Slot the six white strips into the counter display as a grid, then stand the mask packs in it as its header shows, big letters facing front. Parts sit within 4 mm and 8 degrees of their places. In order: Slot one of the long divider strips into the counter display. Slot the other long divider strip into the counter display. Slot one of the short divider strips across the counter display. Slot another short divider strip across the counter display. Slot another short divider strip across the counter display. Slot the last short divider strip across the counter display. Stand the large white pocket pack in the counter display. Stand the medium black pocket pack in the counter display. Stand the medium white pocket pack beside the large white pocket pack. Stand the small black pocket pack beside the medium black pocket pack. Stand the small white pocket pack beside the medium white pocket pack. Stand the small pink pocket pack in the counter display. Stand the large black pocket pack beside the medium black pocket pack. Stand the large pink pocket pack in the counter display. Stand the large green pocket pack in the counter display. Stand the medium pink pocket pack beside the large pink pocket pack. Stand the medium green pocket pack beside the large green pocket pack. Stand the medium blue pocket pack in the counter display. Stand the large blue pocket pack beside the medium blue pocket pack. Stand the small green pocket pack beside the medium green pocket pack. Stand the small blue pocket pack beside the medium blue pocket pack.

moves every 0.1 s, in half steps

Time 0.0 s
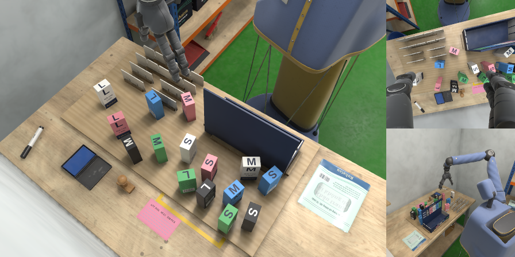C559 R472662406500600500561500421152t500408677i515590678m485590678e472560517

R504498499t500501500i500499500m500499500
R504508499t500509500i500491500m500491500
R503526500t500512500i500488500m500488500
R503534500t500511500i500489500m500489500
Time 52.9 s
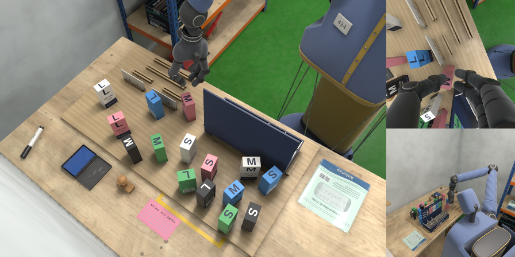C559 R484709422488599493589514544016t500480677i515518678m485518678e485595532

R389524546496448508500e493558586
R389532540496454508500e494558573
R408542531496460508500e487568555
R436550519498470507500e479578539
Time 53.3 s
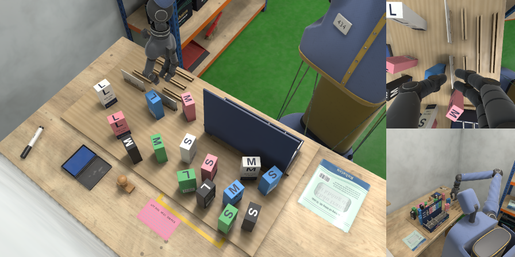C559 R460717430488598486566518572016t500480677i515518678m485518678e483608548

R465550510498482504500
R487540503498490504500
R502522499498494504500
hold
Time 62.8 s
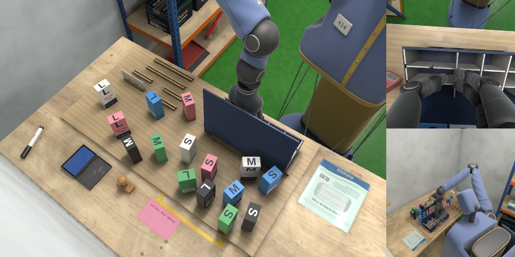C559 R532728391500600500580500440013t500482676i515518679m485517678e486593476

R506450501i500501501m500501501e513472517
R507458499i500499499m500499499e509480515
R504482499
hold
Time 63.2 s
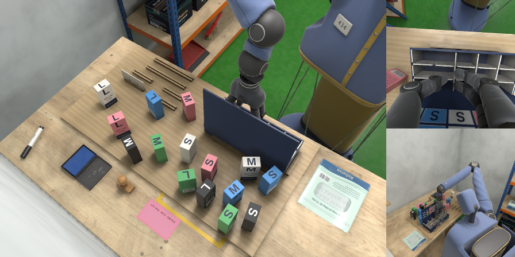C559 R532722391499600500580501440012t500482676i515517678m485517678e489588479

hold
R489482511500496500500t500498500i500501499m500501500
R472464529500490500500
R445456553500480500500i500501500e493488592
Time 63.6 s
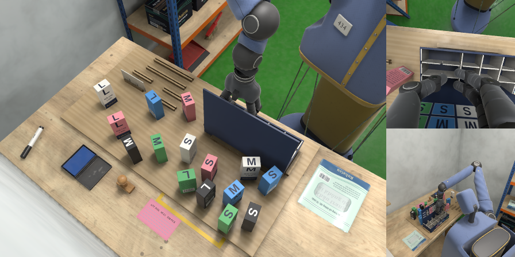C559 R527717395500600500584500445014t500481676i515517678m485517678e488587485

R420460570499470498500m500501500e493494615
R405468576499460498500e493504622
R399476576500452500500e497512614
R395482574502448499500e498514602
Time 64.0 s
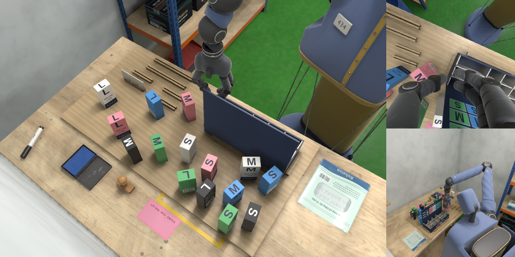C559 R505711412502600499597498475015t500480676i515518678m485518678e487587512

R393488570502444499500e501516590
R393494568501442502500e503516576
R393498565501442502500e502518562
R391502562501442502500e501516547
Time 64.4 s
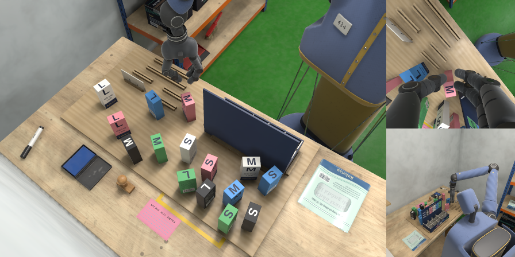C559 R481710427504600500598496519015t500480676i515518678m485518678e488591530

R390508560501442502500e500514536
R388512559503442500500e497512522
R386516555504444502500
R384524552502448503500e480540510
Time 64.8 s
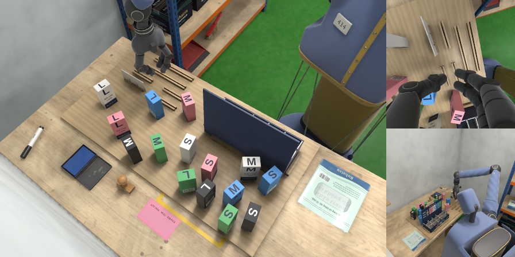C559 R455714440505600502581495559015t500480676i515518678m485518678e487593536

R384532549502452503500e475548507
R396538542502462503500e470556500
R416536532502472503500e472552496
R445534520502480503500
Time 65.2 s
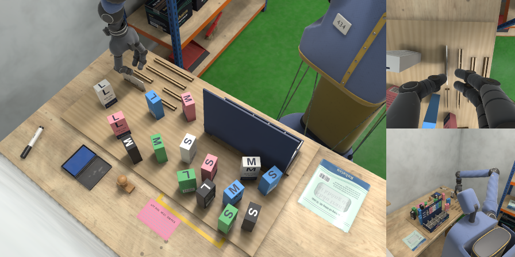C559 R434723449504600504562494578015t500480676i515518678m485518678e482604538

R471526508501488504500
R490514500
hold
hold
